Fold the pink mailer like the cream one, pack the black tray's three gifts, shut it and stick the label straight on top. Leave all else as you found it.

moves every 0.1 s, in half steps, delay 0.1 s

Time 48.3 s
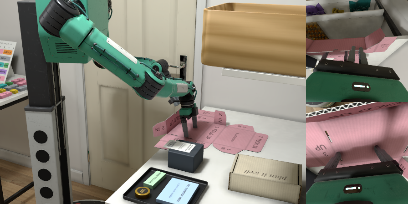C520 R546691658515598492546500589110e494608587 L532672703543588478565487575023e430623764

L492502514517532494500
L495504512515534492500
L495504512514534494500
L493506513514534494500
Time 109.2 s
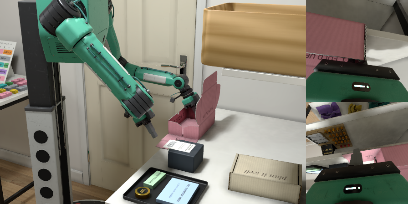C520 R502692639555579472546500589000e482620568 L562688697549584475546499589009e450633746

R509544484486500474500
R523530481489500479500
R536512479492500485500e507496507
R533498482495500490500
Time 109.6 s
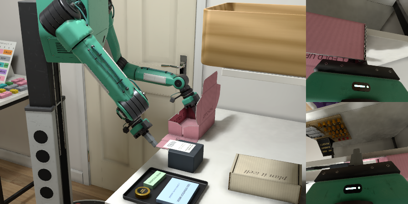C520 R506699635568565465546500589000e480622573 L562688697549583475546499589009e450633746

R524486486497500494500
R511464491
R503442497e522478479
R500422497502500504500e527470474
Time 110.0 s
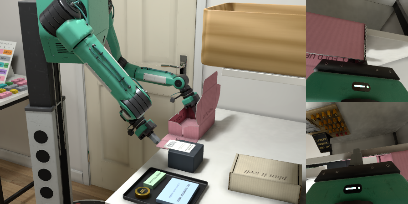C520 R510696633570561464546500589000e482621571 L562688697549584476546499589009e450633746

R500410497504500507500e530466468
R504406504506500511500e530466473
R510406515506500514500e531466485
R521416533509500517500e530468503
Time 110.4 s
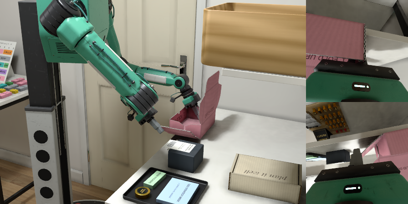C520 R511675634566568467545500589000e490612564 L563688698549584476544500590009e450633746

R531430548511502521500e526472516
R539448550512502522500e522478518
R538466538512500522530
R543480513511500521500
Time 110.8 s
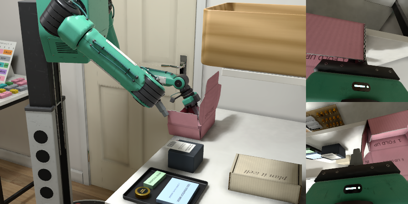C520 R517661643553580472546500589000e495607567 L563688697549584477544499590009e450633746

R549490488511500518540
R556496470509500514530
R559500460506500508500e508476459
R557504463
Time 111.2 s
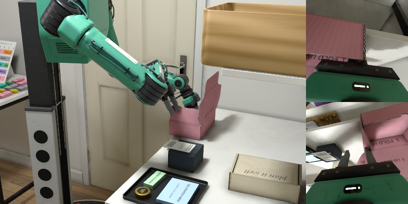C520 R527659641543587478546500589050e496604562 L563688697549584477544499590009e450633746

R547510476
R542518499500500500500
R539526523
R536542531
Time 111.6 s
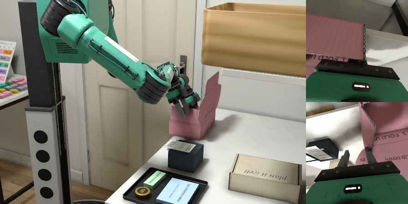C520 R538661637542588479546499589050e497601558 L563688698549584477544499590009e450633746

R528550537500500500504e503510552
R520554532
R512556525500500503500
R506558517502500504500
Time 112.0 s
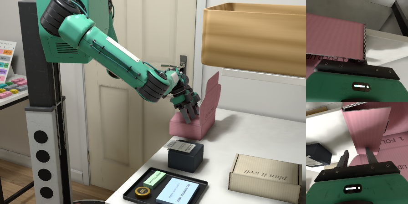C520 R545673644541589479546500589054e497605570 L563688697549584477544499590009e450633746

R503560508503500503496
R499558499
R496552493501500501495e489514509
R494536492e494508503
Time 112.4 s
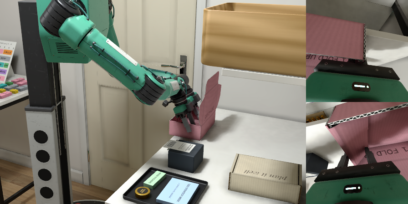C520 R545685646539590480546500589048e493609574 L562688697549584477544499590009e450633746

R496518493500500500478
R496506493497500500500
R498500493494500497469
R495498487493500496500
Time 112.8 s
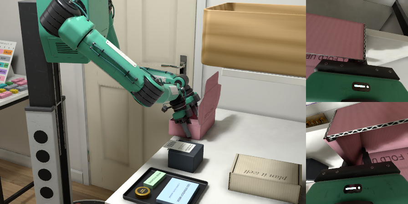C520 R544689645539590480546500589030e493610573 L562688697549584476545499589009e450633746

R494498486491500495500
R495500487490502496500
R497500494491502497500
R498500496
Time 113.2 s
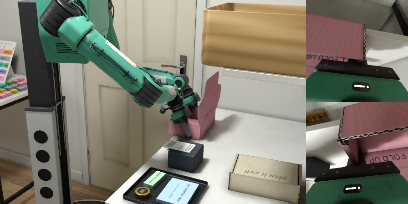C520 R543688643543587477545501589009e493610572 L562688697549584476545499589009e450633746

R500500494494502497500
R500500494
hold
R500500494493502499500
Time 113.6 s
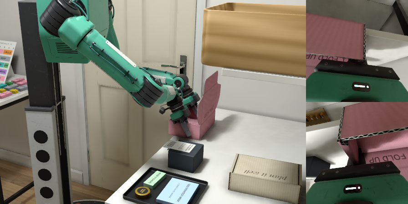C520 R543688643544587476545501589009e493610572 L562688697550583476545499589009e450633746

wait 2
R501500496494500495507
R501500496494500492500
R503500497494500492500
R501502499496500493500
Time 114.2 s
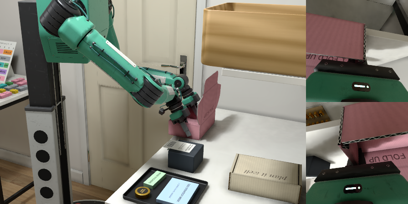C520 R543688643547585475545501589010e492610572 L562688697549583476545499589009e450633746

R500510500
R499522499497500497500
R499532499
R499538499
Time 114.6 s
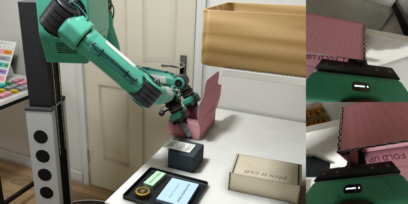C520 R544689642548584475545501589010e492611573 L562688697549584476545499589009e451633746

R500536497496498496507e496508516
R501534496
hold
hold
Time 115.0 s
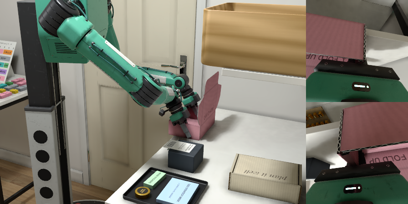C520 R543690643546585476545501589010e492610573 L562689697548584476545499589009e451633746

R501532496
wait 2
R501516499497500494490 L499510499500500497500
R501502496499500499500 L501502496500500500500
R506500481500500497500 L506502481
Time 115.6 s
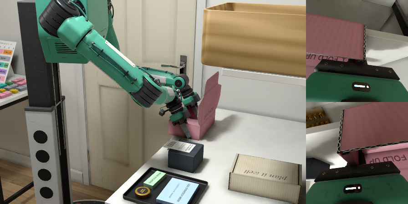C520 R543690643546586476545501589010e492611573 L562689698548584476545499589009e451633746

R510498463500500497500 L510500463
R511498447 L511500447
R513500439e503486459 L513500439
R515500437 L515500437
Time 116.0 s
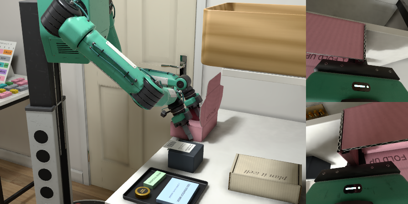C520 R546690635546586477545500589009e492609564 L565688689548584476545499589009e454635739

R515500440 L515500440
R512500449 L514500447500502500500
R510500457 L511500456
R506500476497500497500 L506500476
